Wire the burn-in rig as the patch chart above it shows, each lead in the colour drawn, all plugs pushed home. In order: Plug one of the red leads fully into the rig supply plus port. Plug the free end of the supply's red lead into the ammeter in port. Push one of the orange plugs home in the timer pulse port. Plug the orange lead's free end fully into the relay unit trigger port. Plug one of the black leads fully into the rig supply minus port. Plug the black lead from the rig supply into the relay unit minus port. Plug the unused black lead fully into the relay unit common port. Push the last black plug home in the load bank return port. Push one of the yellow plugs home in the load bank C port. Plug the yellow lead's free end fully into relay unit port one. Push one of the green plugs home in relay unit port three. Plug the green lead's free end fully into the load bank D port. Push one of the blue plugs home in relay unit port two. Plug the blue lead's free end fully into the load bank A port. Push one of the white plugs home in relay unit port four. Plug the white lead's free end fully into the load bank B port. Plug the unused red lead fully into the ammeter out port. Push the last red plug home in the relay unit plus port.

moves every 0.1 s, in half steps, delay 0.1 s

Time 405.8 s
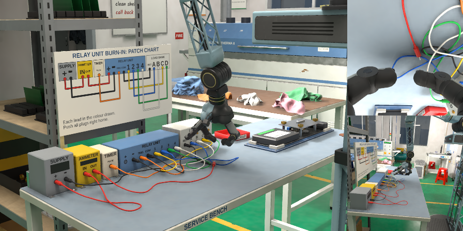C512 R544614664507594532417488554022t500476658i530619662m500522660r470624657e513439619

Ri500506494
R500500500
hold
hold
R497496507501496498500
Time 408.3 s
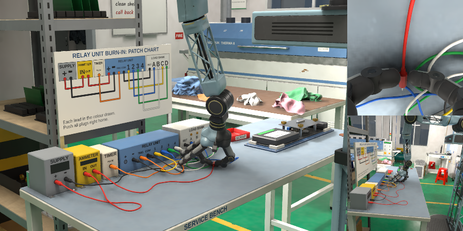C512 R539640675494594533402488516009t500481657i530623659m500514659r470623659e516465630

Rt500500501i500501499m500500501r500503497
Rt500502500i500499500m500497499r500503498
Rt500505498i500494505m500492496r500499501
Rt500503499i500492506m500495498r500497503
Rr500496503
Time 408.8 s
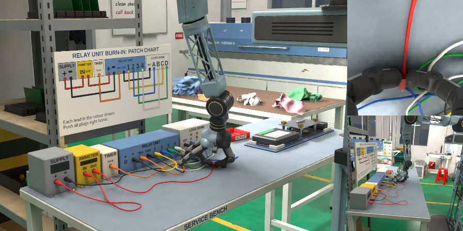C512 R539641675494594533402488516005t500483657i530620661m500512659r470621660e516466630

R500498500t500504499i500493505m500495498
R501494498m500494497r500496503
R499490493t500505498i500495504m500493497r500494504
R497488481499500502500t500506497i500495504m500492496r500494504
R496488470i500495503m500491495r500494504
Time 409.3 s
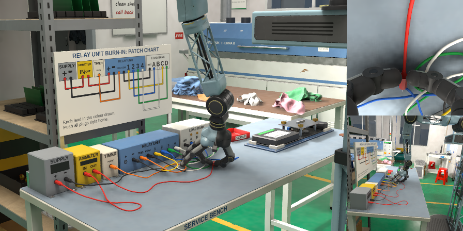C512 R539639674493594533402488516005t500483658i530613666m500512659r470614665e516464629

R495488463500500504500t500507497i500495503m500490495r500494504
R493484457502498505500
R494476464502500510500t500508496i500497502m500488494r500495503
R495470472501500512500i500497502m500487493
R500470485501500512500t500509495i500497502m500486492r500497502
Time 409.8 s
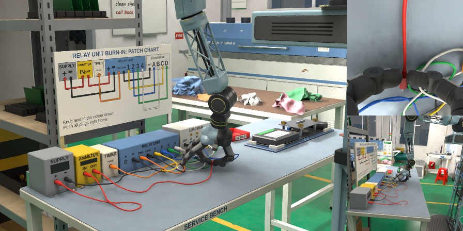C512 R537635665488593534403482516005t500484658i530606670m500512660r470607670e513461625

R500476491i500497502m500485492r500497502
R499486497500500504500
R498494499t500511494i500497502m500484491r500496502
hold
Rt500512493i500497501m500483489r500496502
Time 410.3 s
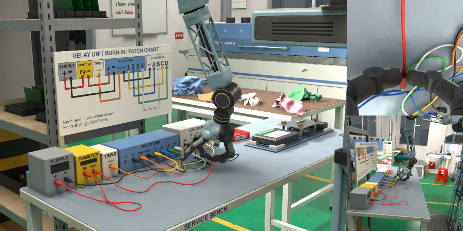C512 R537630663483593534404477516004t500484658i530602673m500511660r470602673e514457626

hold
R500490500t500512492i500497501m500481488r500496502
R501472503i500496502r500496502
R488446503500492500500
R462420501499478497500
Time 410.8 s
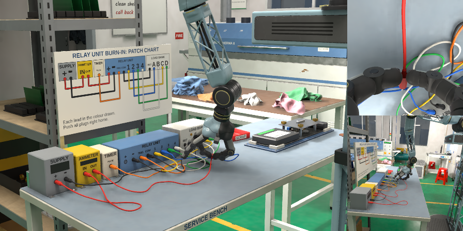C512 R536627663483593534404477516004t500484659i530597675m500512660r470597675e515455626

R428418490498466495500e493410457
R396440478499458493500e484430447
R376472469498452490500i500498501r500498500e474458440
R368490466499448488500e476478450
R368500466501444487500
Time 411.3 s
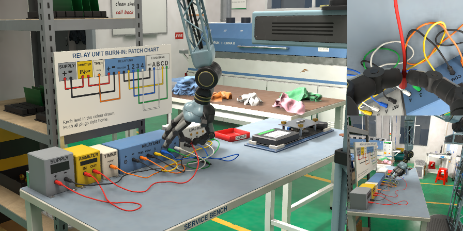C512 R514613659479594526403483483004t500484659i530595676m500512660r470595676e512437616

R371508465501444487500
R371516465501446487500
R372524468502450490500
R381534472502456495500
R397548481502464496500
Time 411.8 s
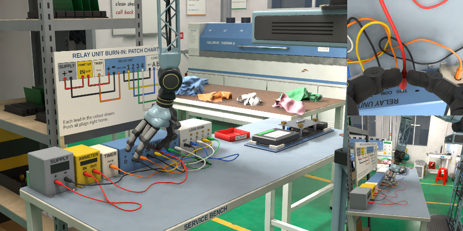C512 R481617650479596518420493440004t500484659i530594677m500512660r470594676e507438609

R425556491501474498500
R456556500499484502500
R481544503
R496526505501498503500
R499512502
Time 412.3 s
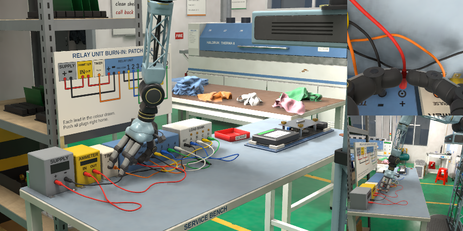C512 R467629648477596514431495427004t500484659i530594677m500512660r470594676e507452613

hold
hold
hold
hold
hold
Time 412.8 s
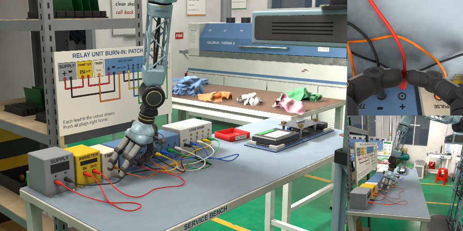C512 R467630649477596515432495427004t500484659i530594677m500512660r470594676e506454612

R494498504
R489496510
R485496513
R488498512
R490502509
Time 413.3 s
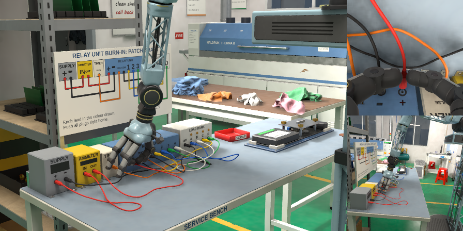C512 R465630650477596515432495427004t500484659i530594677m500512660r470594676e507454614

R492504509
R490504509498500499500
R490500509498502499500
R492496509
R490496507
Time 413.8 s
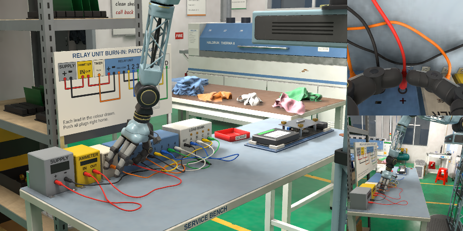C512 R463630652478596515431495428004t500484658i530594677m500512660r470594676e510455619

R493498506
hold
hold
R497498501494500504500t500509494m500485491
R500496500490500509500t500503498m500495497
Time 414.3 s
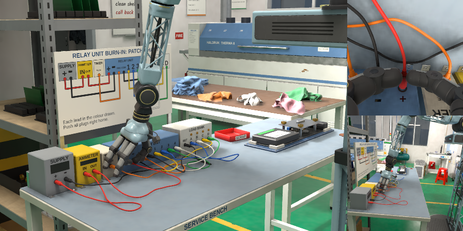C512 R462630653477596514431495428004t500484658i530594677m500511661r470594676e510455620

R501496503488500512500t500499500m500501500
R499496502487500514500
R497496501t500498500m500501500
R499496502t500498500m500502500
R498494499t500496500i500504498m500504500r500504498
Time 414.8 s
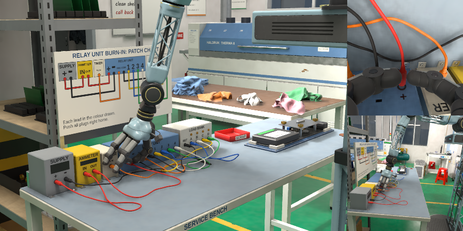C512 R462629653470595506432483428006t500483658i530594677m500512661r470594676e520455633

R501488498t500495500i500513493m500506500r500508496
R503476499t500497500i500517491r500517491
R507464494i500516490r500527483
R517452481i500516489r500519488
R531446465502500501500i500513490r500512491
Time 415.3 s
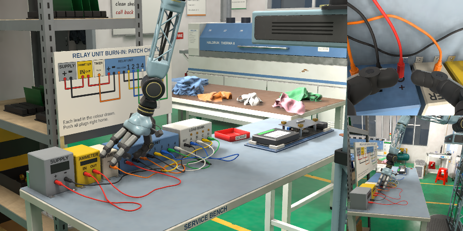C512 R463624652469595506432483428016t500479658i530612667m500518661r470617663e521451633

R537450461508498501500i500509493
R534460463513496501500i500504497e440450393
R531468465514496502500i500503497m500500499r500502498e446464395
R532470472514496502500i500502498e455470404
R529470474514496502500t500501500i500502498e464476414
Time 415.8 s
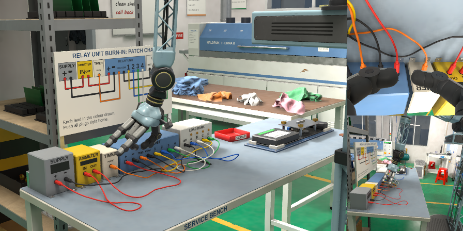C512 R471613643467594513434487426017t500478658i530623659m500518660r470624658e511437613

R523476477511498500500i500503497e473482431
R513486486e484492458
R506496496503500499500e493498482
Re498500495
hold
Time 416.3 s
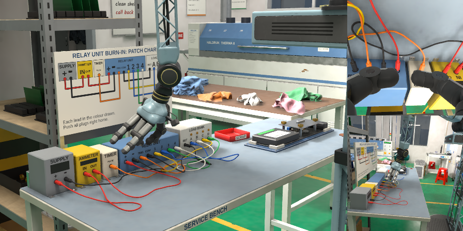C512 R475608640466592518435491424016t500479658i530622659m500518660r470625657e505433600

hold
hold
Rt500499500
Rt500492508m500509508
Rt500472519m500531519
Rt500445520m500549519
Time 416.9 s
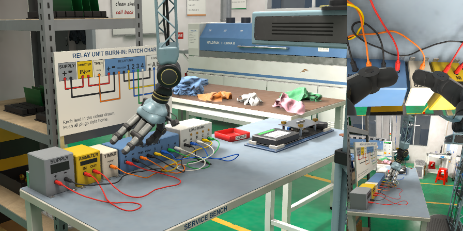C512 R475608640466592518435491424025t500475663i530622659m500524665r470625657e505433599

Rt500440510m500555509
hold
Rm500524497
Rt500489497
Rt500494498
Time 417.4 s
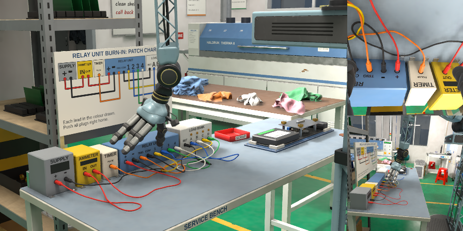C512 R475608640466592518435491424152t500412677i530622659m500587679r470625657e505433599

R500498500t500498499i500503497m500498500
R493488506t500504499m500494500
R484482517t500507500m500491500
R460504541t500509499i500503497m500490499
R444536563t500510499m500490499
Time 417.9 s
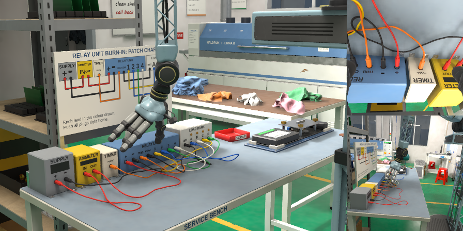C512 R473606642466592518435491424144t500414676i530622660m500582679r470625657e506431600

R446554559t500509500m500490500
R462550542t500508500m500490500
R480534520t500507500m500489500
R492518509t500507500m500489500
Rt500507499m500489500
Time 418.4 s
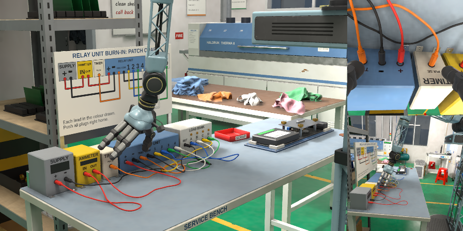C512 R463617653467593518435492424115t500427676i530621660m500565678r470625657e508443612

R500502500t500507499m500489500
Rt500508499m500489500
Rt500509500m500489500
Rt500509500m500488500
Rt500510500m500488500
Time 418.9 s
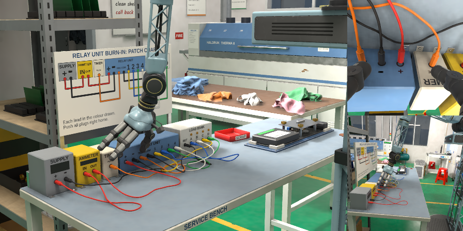C512 R462618653466592518435491424087t500438676i530621660m500549678r470625657e508444612

Rt500510500m500488500
Rt500509500m500489500
Rt500509500m500489500
Rt500510500m500488500
Rt500511500m500488500
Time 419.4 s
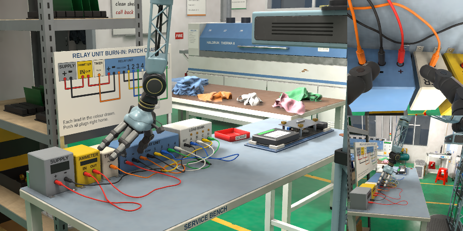C512 R462618653466592518435491424057t500451676i530621660m500531678r470625657e508444612

Rt500512500m500488500
Rt500512500m500495500
Rt500512500m500496500
Rt500512500
Rt500512500
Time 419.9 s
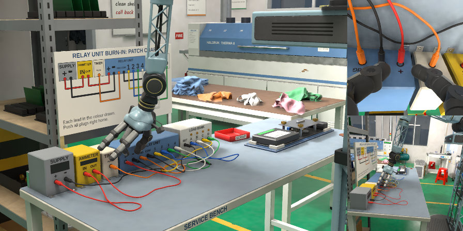C512 R462618653466592518435491424028t500467676i530621660m500519678r470625657e508444612

Rt500505500m500499500
Rt500504498i500503498m500491497r500498502
Rt500501500i500504496m500499500r500500501
Rt500504500
Rt500503501m500504501
